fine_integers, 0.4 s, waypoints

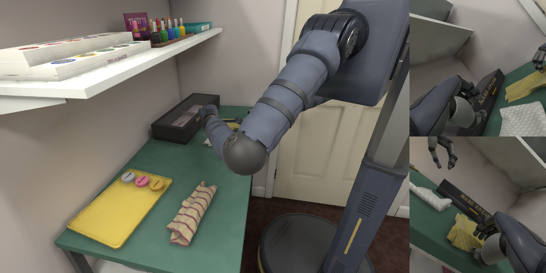R 471 -90 486, 54 33 -78, 66 41 63, 23, tips 15 29 124, 21 66 125, 4 66 125, -12 67 121, -27 69 109. L 498 190 592, 50 -40 -77, -59 49 -64, 21, tips 15 -29 124, 21 -64 125, 4 -65 125, -13 -65 122, -28 -66 110. Base. Camera -128 812 1021, 64 -59 -50, -70 -71 -6
47086,-8989,48609,13080,23482,8344,2258,1530,2862,12402,2114,6620,12523,387,6620,12520,-1236,6682,12133,-2731,6869,10950,49773,19050,59204,-11586,24427,-8835,2063,1523,-2882,12420,2098,-6434,12537,388,-6456,12541,-1265,-6499,12172,-2786,-6643,10961,0,0,0

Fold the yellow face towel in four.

47721,-8581,48463,13975,25081,5652,2928,1540,2480,12420,2113,6838,12524,389,6855,12523,-1235,6911,12133,-2729,7060,10946,49785,19040,59196,-11460,24530,-8861,2093,1507,-2981,12488,2102,-6396,12539,399,-6527,12504,-1282,-6448,12189,-2771,-6667,10957,48,0,13
